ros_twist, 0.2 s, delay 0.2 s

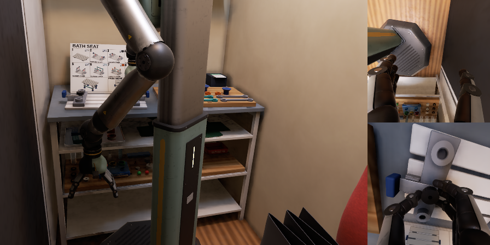R 393 -338 860, 0 -1 -100, 45 89 -1, 30, tips 0 -22 145, 23 17 145, 0 26 147, -23 16 145. L 74 251 671, 0 2 -100, 66 75 2, 126, tips 0 76 145, 23 -74 147, 0 -74 147, -23 -74 147. Base. Camera -645 889 1301, 47 -81 -35, -85 -52 6

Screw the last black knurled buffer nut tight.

right_twist: {linear: {x: -0.001, y: 0.006, z: 0.000}, angular: {x: -0.02, y: -0.02, z: -2.18}}
right_gripper: {position: 0.016}
right_thumb: {thumb_x: 0.000, thumb_y: 0.000, thumb_z: 0.000}
right_index: {index_x: 0.000, index_y: 0.000, index_z: 0.000}
right_middle: {middle_x: 0.000, middle_y: 0.000, middle_z: 0.000}
right_ring: {ring_x: 0.000, ring_y: 0.000, ring_z: 0.000}
left_twist: {linear: {x: 0.000, y: 0.000, z: 0.000}, angular: {x: 0.00, y: 0.00, z: 0.00}}
left_gripper: {position: 0.126}
left_thumb: {thumb_x: 0.000, thumb_y: 0.000, thumb_z: 0.000}
left_index: {index_x: 0.000, index_y: 0.000, index_z: 0.000}
left_middle: {middle_x: 0.000, middle_y: 0.000, middle_z: 0.000}
left_ring: {ring_x: 0.000, ring_y: 0.000, ring_z: 0.000}
cmd_vel: {linear: {x: 0.000, y: 0.000}, angular: {z: 0.00}}
